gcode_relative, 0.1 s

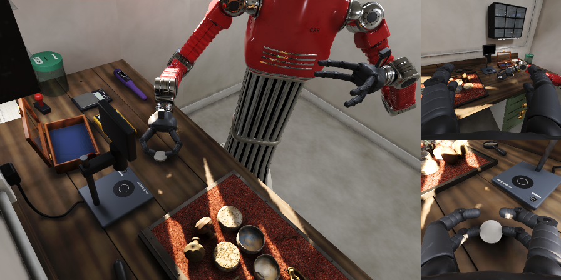R 519 -420 12, 83 6 -55, 7 -100 0, 28, tips 18 -23 129, 18 21 129, -18 27 130, -18 -27 130. L 423 49 314, 34 -94 -7, -94 -34 -2, 126, tips 18 74 147, 18 -74 147, -18 -74 147, -18 74 147. Camera 1103 -319 706, -71 6 -71, -5 99 13

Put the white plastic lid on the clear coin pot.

T1 G91 G1 X0.2 Y0.0 Z-0.8 A-0.1 B0.5 C0.0 S27.8
